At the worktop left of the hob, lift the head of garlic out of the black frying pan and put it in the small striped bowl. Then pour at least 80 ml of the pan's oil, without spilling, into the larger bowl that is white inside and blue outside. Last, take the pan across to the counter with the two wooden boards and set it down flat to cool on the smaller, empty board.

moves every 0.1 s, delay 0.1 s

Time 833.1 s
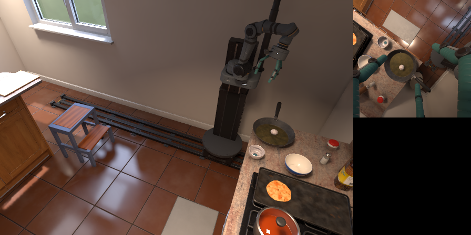C541 R644682556473595483421488561128e628626612

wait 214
R502505499500497501460
R505511497499492503460
R509519496499487504460
R513525494498482506460
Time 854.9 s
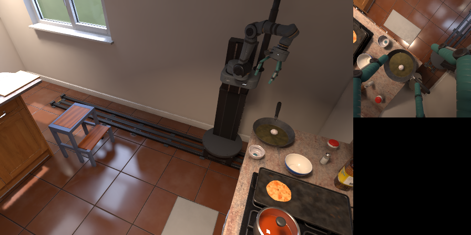C541 R645684555472594481418487556121e628626613

R516532492497477508460
R518538491497474509462
R519540490498472511500
R520540490498472512500
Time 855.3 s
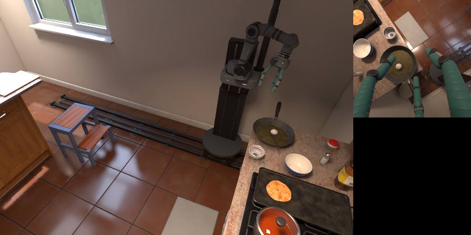C541 R652698552468589468407477527086e630626612

R521540490498473513500
R521541490498472514500
R520540489498473515500
R520540489498474516500
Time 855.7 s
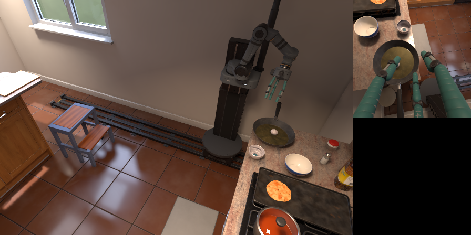C541 R661716547467581452411457489066e641627608

R521540490498475517500
R522540490498476519500
R522540490498477520500
R520538490498478519500
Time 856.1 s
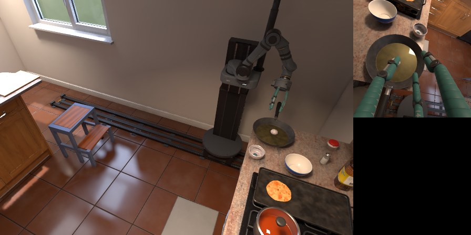C541 R670735543466570438436434460066e662635603

R518533491498480517500
R515527493498484514500
R512520495499489511500
R508513497500493507500
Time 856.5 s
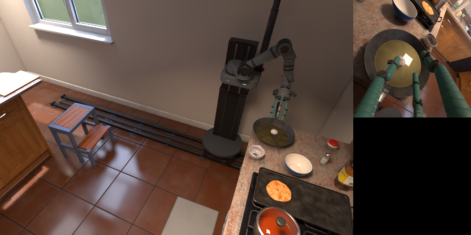C541 R677750539468560426469420448066e681650600

R504507498500496503500
hold
hold
hold
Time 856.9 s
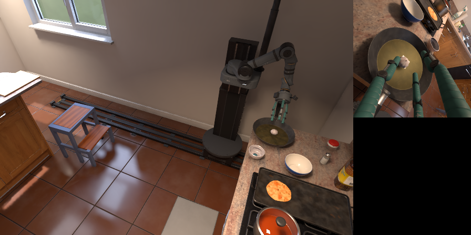C541 R680754538469557424478418447066e686655600

hold
hold
hold
hold
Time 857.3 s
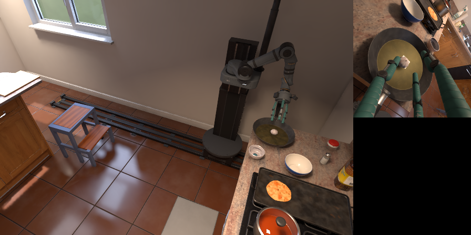C541 R680754538469558424478418447066e685654600

hold
hold
hold
hold
hold
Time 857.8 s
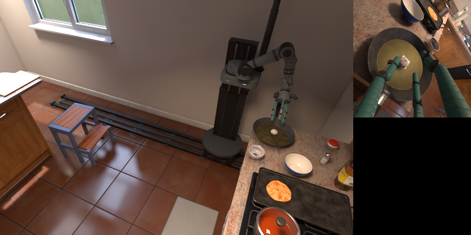C541 R680753538469558424478418447066e685654600

hold
hold
hold
hold
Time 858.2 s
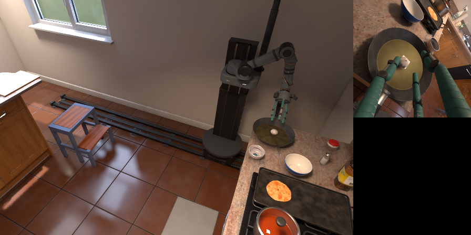C541 R680753538469558424478418447066e685654600

hold
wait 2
R498506497
R497513493
R496519490
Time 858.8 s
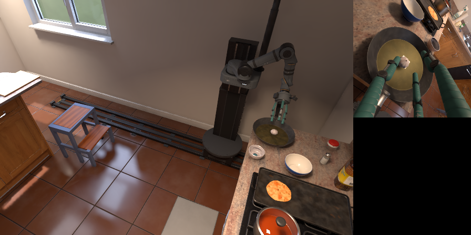C541 R679755537469557424478418447066e686655599

R495522488
R495522489
R495520490
R496517491
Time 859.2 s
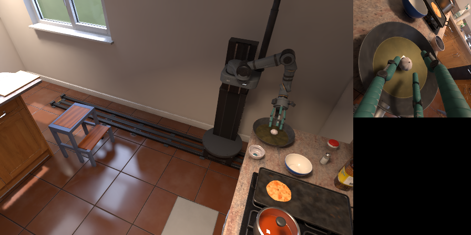C541 R677765532469557424478418447066e688663594

R497514491500499500500
R497511492
R498509494
R499505497
